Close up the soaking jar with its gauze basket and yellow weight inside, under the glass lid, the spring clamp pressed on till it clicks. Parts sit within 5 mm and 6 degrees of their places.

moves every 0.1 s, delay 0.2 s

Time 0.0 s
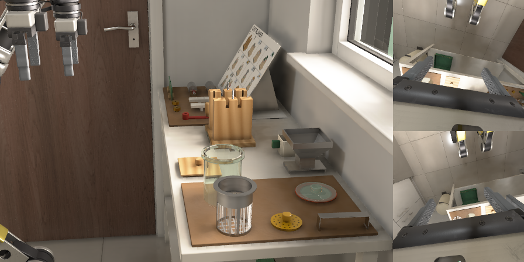C522 R412572520500600500490500599110e369544468 L422584571500600499490501599110e384544631

hold
R500497500 L500497500
R500490500e500491500 L500490500e500491500
R500482500e500482500 L500482500e500482500
R500477500e500478500 L500477500e500478500
R500476500e500478501 L500476500e500479499
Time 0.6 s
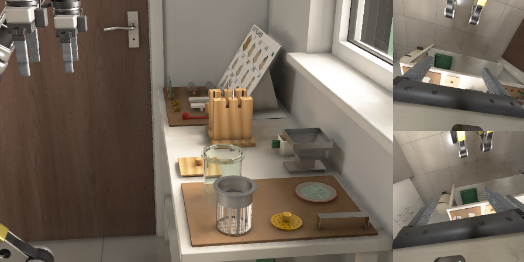C522 R412569520500600500490500599110e369542468 L422581571500600499490501599110e384543631

R500477500e500479501 L500477500e500479499
R500482500e500480499 L500482500e500480501
R500491500e500485497 L500490500e500484502
hold
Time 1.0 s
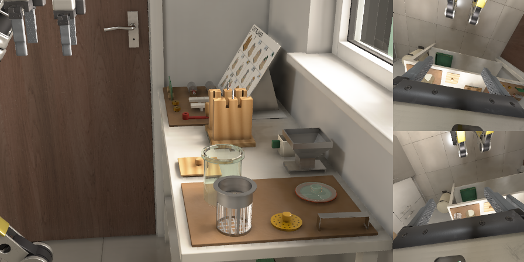C522 R412559520500600500490500599110e369533469 L422571571500600499490501599110e384533630

hold
hold
hold
R500499500
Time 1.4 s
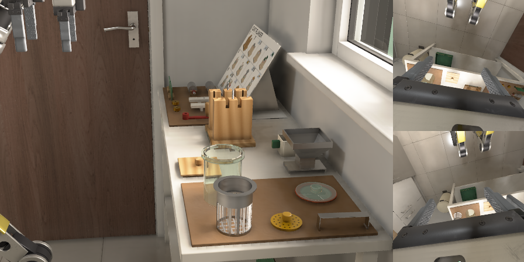C522 R412558520500600500490500599110e369529468 L422570571500600499489501599110e384529631

B502500497
B506500490
B513500479
B519499468
L501501499 B525499459
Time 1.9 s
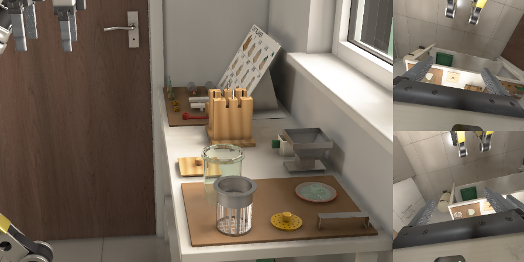C522 R412557520500600500490500600110e369529468 L422569571500600499490501600110e386529630

R500500499 B531499451
B536498443
B539498436
B542497430
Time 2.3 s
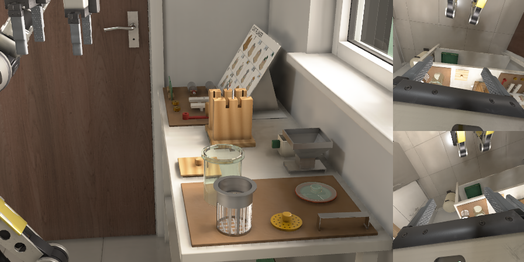C522 R416557512500600500501500600110e368529465 L432569562500600499501501600110e405529624

B545497426
R500500499 B546497423
B547497422
B547496423
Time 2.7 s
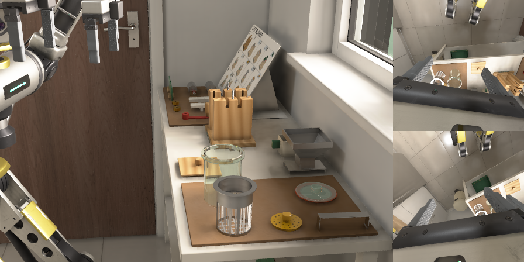C522 R423557495500600500524500597110e366529460 L450569540500600500524501597110e435529609

B546496424
L500500499 B544497427
B542498431
B539498437
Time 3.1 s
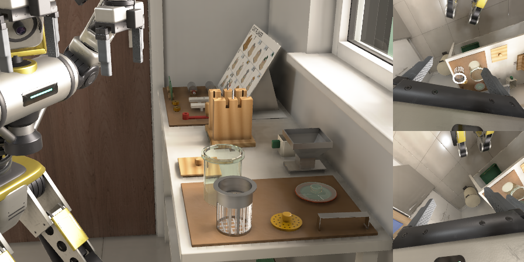C522 R426557478500600500544500590110e362529456 L462570516499600500544501590110e464529584

B534498444
B529498452
L499499501 B524499460
R500500501 B518500470
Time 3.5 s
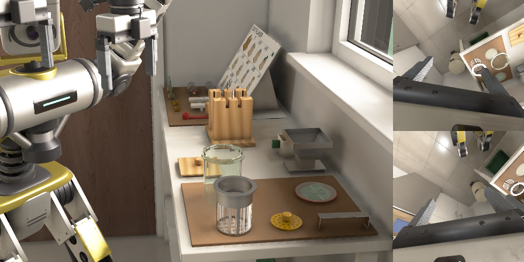C522 R425557460500600500563500578110e358529453 L468570489499600500563501578110e483529558

B512500480
R500500501 B506500491
L500500501
hold
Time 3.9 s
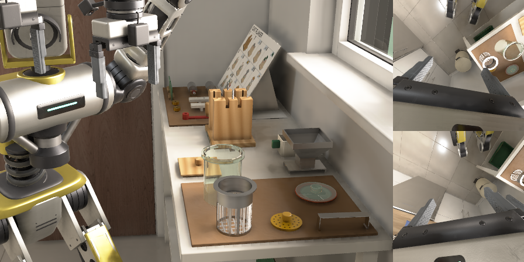C522 R423557453500600500570500572110e356529452 L469570478499600500570500572110e491529544

hold
hold
L504505502500498500500
L509511505500495500500
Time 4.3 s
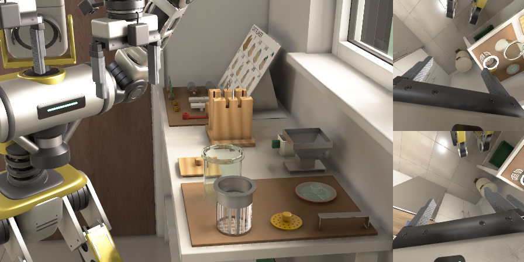C522 R423557452500600500570500571110e356529452 L469569477499600500570501571110e491529544

L517521509500491500500
L523529513500488500500
L527534515500487500500e518507520
L529536516500485500500e516507520
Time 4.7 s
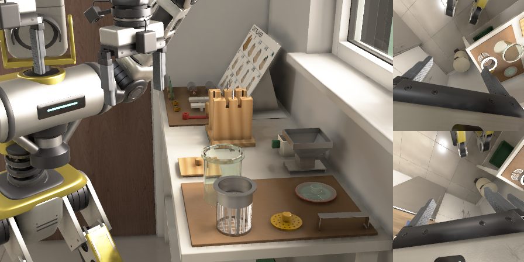C522 R423557452500600500570500571110e356529452 L473575479500600500565500576110e495530547

L529536516500485500500e516509519
L529536516500485500500e516510518
L529536516500485500500e516511517
L529536516500485500500e515511516
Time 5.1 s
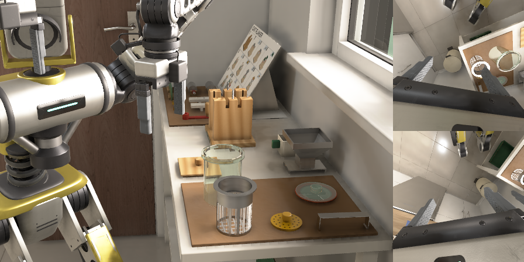C522 R423557452500600500570500571110e356529452 L484588485499600500549501587110e503534556

L530536516500485499500e518517515
L531535517500485499460e522524515
L532533517500485500460e524529517
L533531518500485500460e523531519
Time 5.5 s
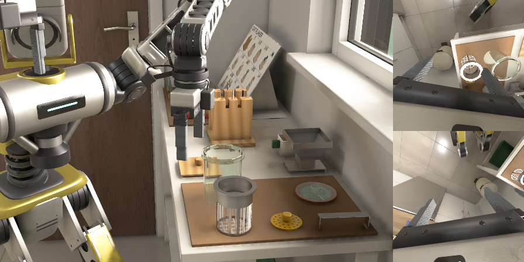C522 R423557452500600500570500571110e356529452 L497605492499600500527501596110e510540563

L533528519500485499460e519531520
L531523517500486499464e515529519
L523516513500490500500e509521513
L515509508501494500500
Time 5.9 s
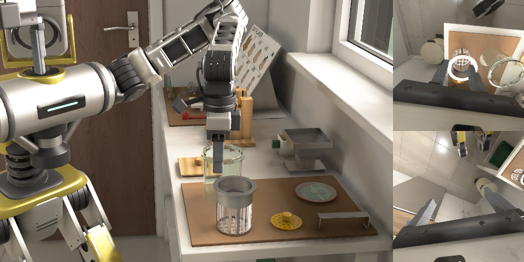C522 R423557452500600500570500571110e356529452 L513621501500600500501500600030e520553571

L507504504
hold
hold
hold
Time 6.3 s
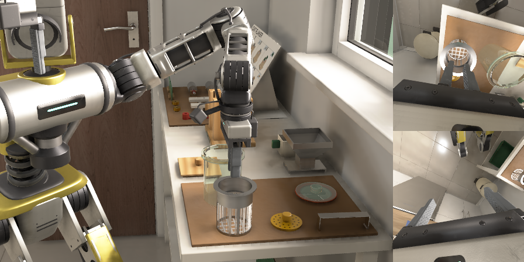C522 R423557452500600500570500571110e356529452 L521626504500600500491500600022e523559575

L501507499
L501516499499500500500e505511500
L501523500e508518500
L501525500
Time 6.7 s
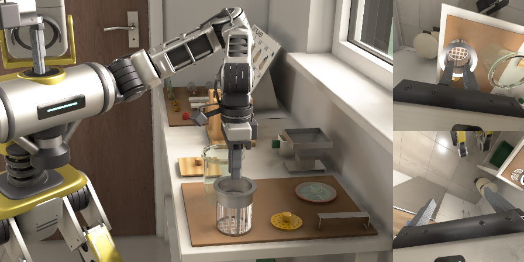C522 R423557452500600500570500571110e356529452 L521628504500600500491500600022e523559575

L501520500
L500511500
L500506500
L500504500500500500533
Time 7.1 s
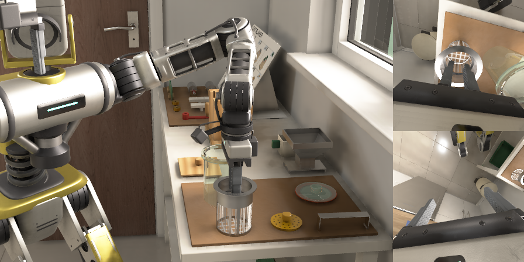C522 R423557452500600500570500571110e356529452 L521637504500600500491500600022e526565575

hold
hold
L500500500
hold
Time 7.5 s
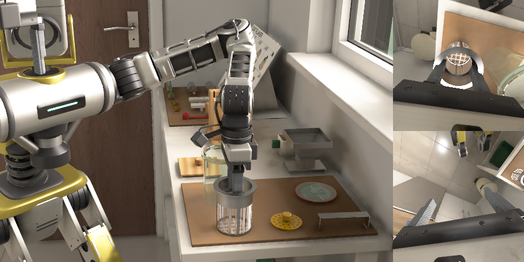C522 R423557452500600500570500571110e356529452 L521638504500600500491500600053e526566574

hold
L500494500
L500485500
L500471500
L500460500
L500453500e492483504
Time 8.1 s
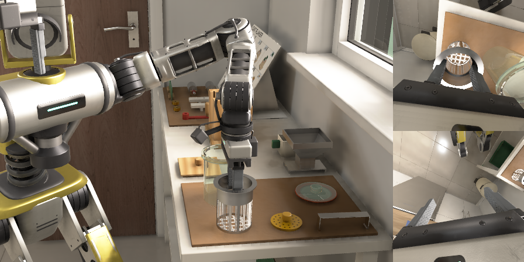C522 R423557452500600500570500571110e356529452 L521637504500600500491500600053e526565575

L500451500e491481502
L499450502e491483502
L499452507e492486505
L497458518e492490515
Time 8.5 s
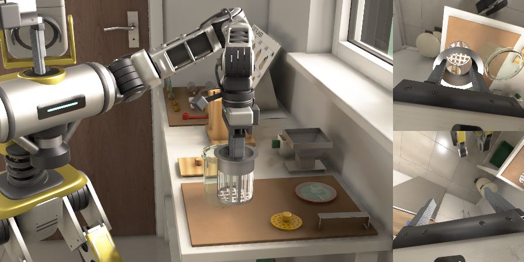C522 R423557452500600500570500571110e356529452 L521616504500600499491501600053e523559577

L495467530
L494484540
L493501546
L493511545
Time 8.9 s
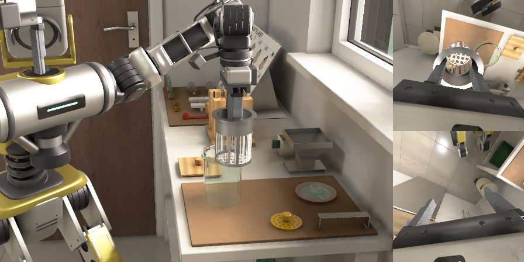C522 R423557452500600500570500571110e356529452 L520597512500600499491501600053e519555584

L493514540
L495512530
L497508519
L498504508
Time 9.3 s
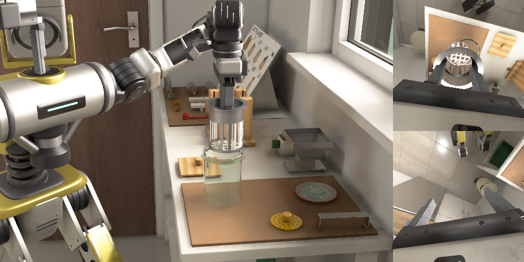C522 R423557452500600500570500571110e356529452 L517600531500600499491501600053e518566601

hold
hold
L501507501
L501515501
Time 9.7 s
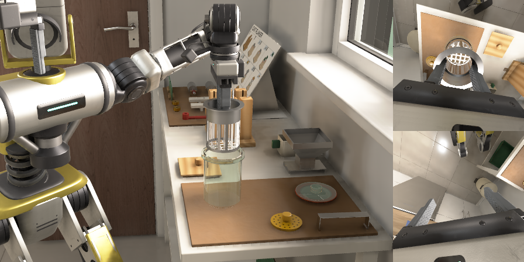C522 R423557452500600500570500571110e356529452 L516602536500600499491501600053e517570605

L500522501
L499528500e499509505
L500537500e499512506
L501543500e500516506
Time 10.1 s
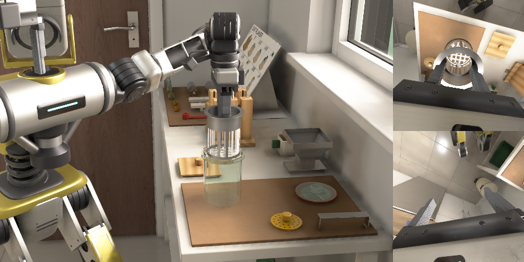C522 R423557452500600500570500571110e356529452 L516608536500600500491500600053e517573606

L500540500e500513505
L499532500e500511504
L499520500e501510501
L500511500
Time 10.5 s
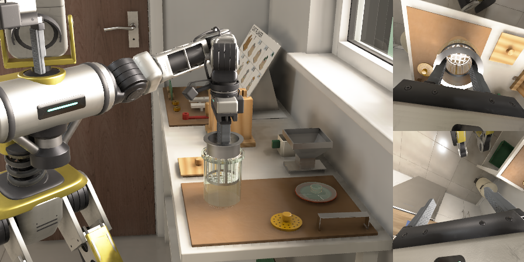C522 R423557452500600500570500571110e356529452 L516624536500600500491500600053e517578608

L500506500
L500503500
hold
hold
